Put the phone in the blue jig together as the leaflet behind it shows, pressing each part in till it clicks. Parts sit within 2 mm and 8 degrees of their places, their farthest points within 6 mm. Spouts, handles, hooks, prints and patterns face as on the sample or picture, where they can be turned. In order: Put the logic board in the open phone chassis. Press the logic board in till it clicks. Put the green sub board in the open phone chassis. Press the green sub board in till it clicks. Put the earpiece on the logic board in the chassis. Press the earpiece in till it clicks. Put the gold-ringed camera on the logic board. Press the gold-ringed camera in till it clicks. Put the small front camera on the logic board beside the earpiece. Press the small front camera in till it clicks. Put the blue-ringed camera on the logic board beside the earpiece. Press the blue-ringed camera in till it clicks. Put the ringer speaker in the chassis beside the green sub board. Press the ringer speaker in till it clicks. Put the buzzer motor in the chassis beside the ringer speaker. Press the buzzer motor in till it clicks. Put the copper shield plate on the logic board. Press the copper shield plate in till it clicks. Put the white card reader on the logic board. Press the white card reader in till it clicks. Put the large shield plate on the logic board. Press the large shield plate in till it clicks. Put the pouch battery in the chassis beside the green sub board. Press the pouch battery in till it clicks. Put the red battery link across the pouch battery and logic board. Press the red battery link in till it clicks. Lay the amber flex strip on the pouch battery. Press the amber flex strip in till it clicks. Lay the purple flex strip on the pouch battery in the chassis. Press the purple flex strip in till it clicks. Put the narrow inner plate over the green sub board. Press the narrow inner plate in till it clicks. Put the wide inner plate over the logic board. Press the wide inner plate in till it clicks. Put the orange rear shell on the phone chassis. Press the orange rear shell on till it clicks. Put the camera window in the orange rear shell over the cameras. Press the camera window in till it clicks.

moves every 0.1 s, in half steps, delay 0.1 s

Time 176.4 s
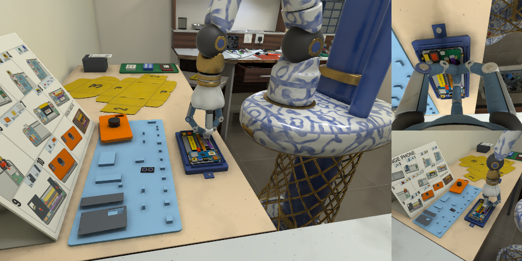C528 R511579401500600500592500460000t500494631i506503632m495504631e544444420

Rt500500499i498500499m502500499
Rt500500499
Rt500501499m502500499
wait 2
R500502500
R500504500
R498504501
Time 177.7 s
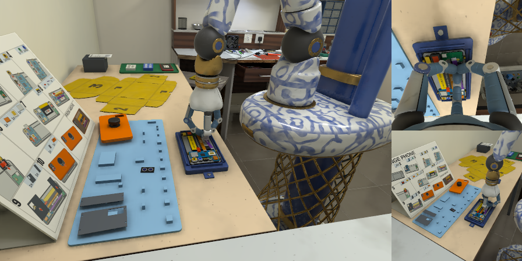C528 R510580402500600500592500460000t500493632i507504633m494505632e542445419

Rt500502499
Rt500507496i491495493m509495493
Rt500512491i484491486m515491486
Rt500515489i482489482m518489483
hold
Rt500513490i482490483m517489484
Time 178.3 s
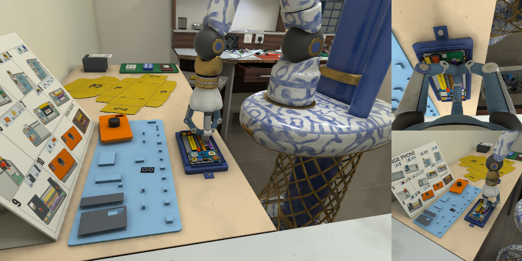C528 R510580402500600500592500460000t500494631i506504632m495505631e542445419

hold
Rt500509493i486492488m513491489
Rt500505496i491495493m508494494
R503500501499504498500t500501499i497499498m502497498
R506500500499508498500t500500499i498500499m500498499
R508500498500510500500t500500499
R507502496500510500500t500506496i491496493m508494494
R506498498500508500500t500512491i484492486m515491487
R504492501t500514490i482490483m518489484
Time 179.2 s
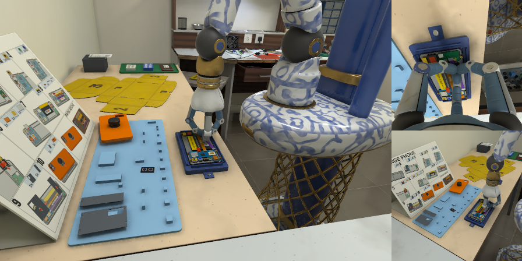C528 R511580401500600500589500454000t500493632i506504632m494504631e542445419

R502490499500502500500
R500494500t500513490
hold
Rt500514490
Rt500512492i484491486m516491487
R501500491t500508495i489494491m511494492
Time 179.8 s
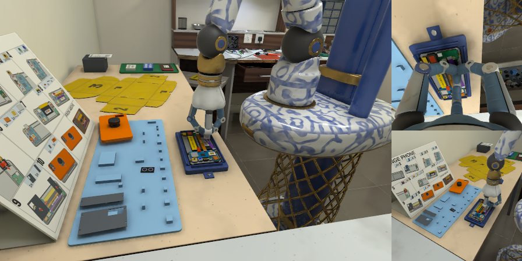C528 R512579401500600500588500452000t500494631i506503632m494503631e544444419

R505500477t500503498i494497496m506497496
R510498467t500500499i498500499m501499499
R511498463t500500499m501500499
R509500463
R509500463t500501499
